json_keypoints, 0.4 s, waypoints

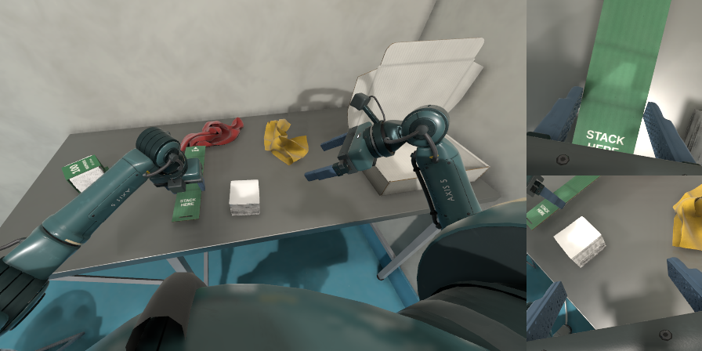R 419 -277 975, 53 51 -67, 68 -73 -1, 110. L 545 43 857, 31 -6 -95, -19 -98 0, 67. Base. Camera 105 -27 1315, 65 -23 -72, -33 -94 0
{"right": {"points": [354.6, -338.1, 1055.4, 374.3, -229.3, 975.3, 463.2, -324.1, 974.0]}, "left": {"points": [507.7, 50.8, 970.8, 537.1, 0.5, 857.1, 553.4, 86.2, 856.9]}, "base": [0.0, 0.0, 0.000]}

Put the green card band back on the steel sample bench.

{"right": {"points": [354.5, -338.3, 1055.6, 374.2, -229.5, 975.6, 463.2, -324.2, 974.3]}, "left": {"points": [509.8, 46.8, 969.1, 540.7, -0.8, 855.2, 555.1, 82.4, 855.6]}}
